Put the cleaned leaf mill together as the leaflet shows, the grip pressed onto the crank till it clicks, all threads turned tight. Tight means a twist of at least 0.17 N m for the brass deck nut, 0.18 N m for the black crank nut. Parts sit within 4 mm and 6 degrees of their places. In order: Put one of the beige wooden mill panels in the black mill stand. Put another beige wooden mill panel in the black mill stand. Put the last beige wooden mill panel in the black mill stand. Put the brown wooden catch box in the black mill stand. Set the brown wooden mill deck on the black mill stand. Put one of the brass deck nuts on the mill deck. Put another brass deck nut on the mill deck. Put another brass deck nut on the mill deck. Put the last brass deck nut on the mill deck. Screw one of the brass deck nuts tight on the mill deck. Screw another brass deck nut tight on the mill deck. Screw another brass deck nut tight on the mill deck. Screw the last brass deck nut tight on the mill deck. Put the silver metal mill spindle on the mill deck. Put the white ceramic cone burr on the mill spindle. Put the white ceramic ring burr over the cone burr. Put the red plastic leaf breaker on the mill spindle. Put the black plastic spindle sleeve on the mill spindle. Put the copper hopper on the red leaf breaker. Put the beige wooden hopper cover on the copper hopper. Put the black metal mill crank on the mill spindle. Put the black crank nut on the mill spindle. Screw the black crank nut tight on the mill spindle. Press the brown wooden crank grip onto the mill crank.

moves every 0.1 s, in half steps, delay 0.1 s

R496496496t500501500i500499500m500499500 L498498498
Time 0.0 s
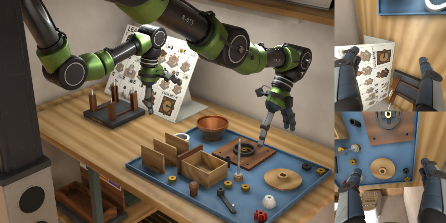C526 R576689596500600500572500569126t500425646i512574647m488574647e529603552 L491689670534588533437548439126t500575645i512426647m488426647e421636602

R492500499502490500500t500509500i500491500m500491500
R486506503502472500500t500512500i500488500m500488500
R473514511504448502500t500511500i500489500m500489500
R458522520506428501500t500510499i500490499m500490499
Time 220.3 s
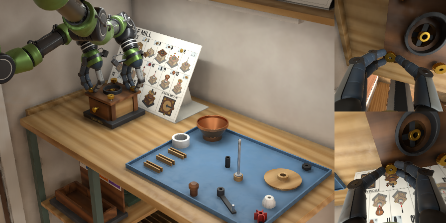C526 R463691698498600502436497577020t500481643i512517645m488520646e437610629 L424690698487599506587515452021t500521644i512482646m488484645e355647643

L502498500502342500500t500497500i500504499m500502500
L502498500502348498500t500491498i500509498m500506499
L502498500502386498500t500488496i500511497m500509497
L502498498502438498500
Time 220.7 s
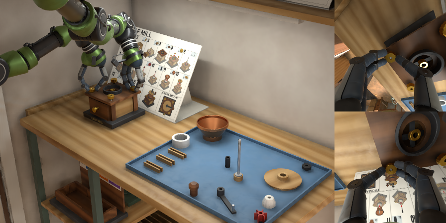C526 R463691698498600502436497577020t500481643i512517645m488520646e437610629 L424690698486599495595515529015t500518644i512487645m488487645e352648639

L500500496502516498500t500490497i500507498m500507498
L499500494502584500500
L499502492500632500500t500494498i500503499m500504499
L499502492500656500500t500495499m500502500
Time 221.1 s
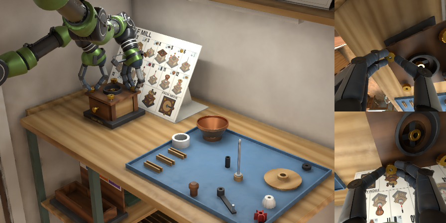C526 R463691698498600502436497577020t500481643i512518645m488520646e437610629 L424690698485599499599515506011t500517644i512489645m488489645e352648640

L497504492498662498500
L497502494498656498500t500497500i500501500m500501500
L498502496498618498500t500498500i500502500
L502502500498566498500t500500499i500502500m500497501
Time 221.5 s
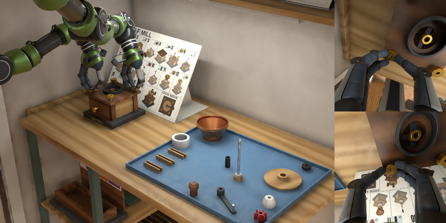C526 R463691698498600503436497577021t500482643i512518645m488520646e437610629 L424690697489599511573515434012t500518645i512487645m488490645e356647644

L502504500498488498500t500501499i500499499m500496500
L502502500498420498500t500503499i500498499m500495500
L502502500500372500500t500503500i500496500m500495500
L502500500500348500500t500501501i500498501m500498501
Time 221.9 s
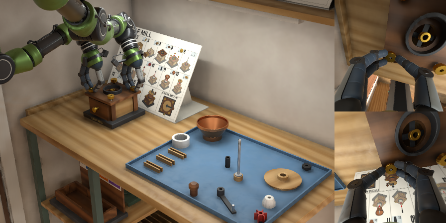C526 R463691698498600502436497577020t500482643i512517645m488520646e437610629 L424690698487599507587515452019t500521644i512485645m488485645e355648642

Rt500500499 L502498500500342498500t500495499i500503500m500503500
L502498500502350496500t500490498i500507499m500507499
L504496500502388496500t500489497i500508498m500508498
L502498498502438498500t500490497m500507498
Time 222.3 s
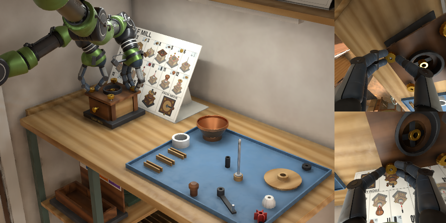C526 R463691698498600502436497577020t500482643i512517645m488520646e437610629 L424690698486599495595515528014t500519644i512488645m488487645e352648639

L502498496502516498500i500506498m500508498
L499500492500584500500t500491497m500509497
L499502492500632500500
L499502492500654500500t500491497i500506498
